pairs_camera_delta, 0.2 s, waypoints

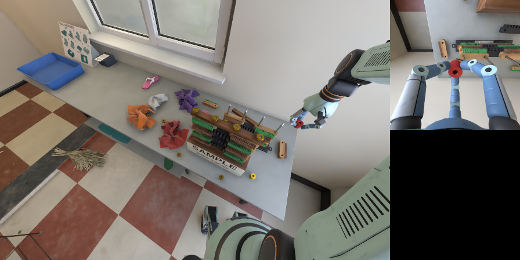R 441 -29 568, 1 55 84, -53 -71 47, 23, tips 0 -19 146, 17 10 146, -17 10 147. Base. Camera 774, 0 -55 -84

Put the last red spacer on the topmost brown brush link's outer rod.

position x=+0 y=+0 z=+0 grip=-15 thumb thumb_x=+0 thumb_y=+6 thumb_z=-2 index index_x=-8 index_y=-3 index_z=-3 middle middle_x=+8 middle_y=-4 middle_z=-3 | base forward=+11 left=+22 turn_left=+0.0
